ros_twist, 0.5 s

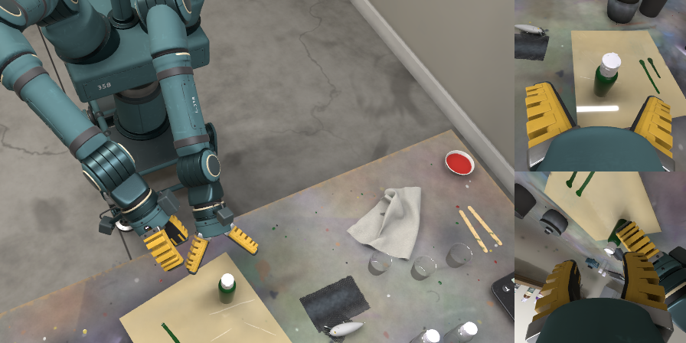R 782 -146 171, 66 31 -69, -74 40 -53, 55. L 807 -61 75, 82 -9 -56, -10 -99 0, 87. Camera 1162 -246 1061, -45 30 -84, 45 89 8

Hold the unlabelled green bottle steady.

right_twist: {linear: {x: -0.033, y: 0.006, z: 0.000}, angular: {x: -0.61, y: -0.61, z: 1.09}}
right_gripper: {position: 0.054}
left_twist: {linear: {x: -0.001, y: -0.005, z: -0.002}, angular: {x: -0.01, y: -0.02, z: 0.01}}
left_gripper: {position: 0.087}
